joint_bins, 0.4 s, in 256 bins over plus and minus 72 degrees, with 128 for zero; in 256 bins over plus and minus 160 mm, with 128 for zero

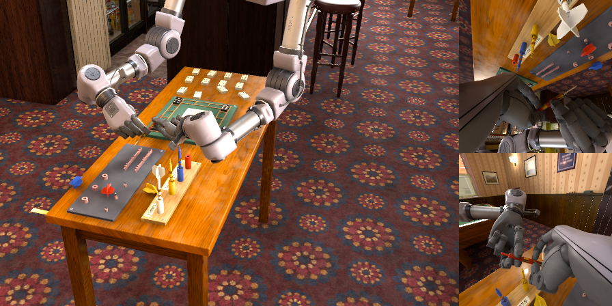R joints 21 -3 60 -126 90 130, 441 12 206, -52 40 -76, 51 86 10, 0, tips 15 36 109, 22 55 110, 5 46 62, -12 43 55, -28 41 51. L joints 8 4 72 -113 99 -70, 409 17 231, 13 -98 12, 52 17 84, 3, tips 15 -37 124, 21 -55 125, 5 -55 125, -12 -42 57, -28 -39 51. Torso joints 657. Base. Camera 1235 1061 940, -63 -58 -52, -69 73 2

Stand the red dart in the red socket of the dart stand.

128 128 128 128 128 128 33 128 121 128 129 136 128 128 126 134 128 127 132 128 127 131 128 128 128 128 128 128 0 128 128 128 128 128 128 128 128 128 128 128 128 128 128 128 128 128 128 128
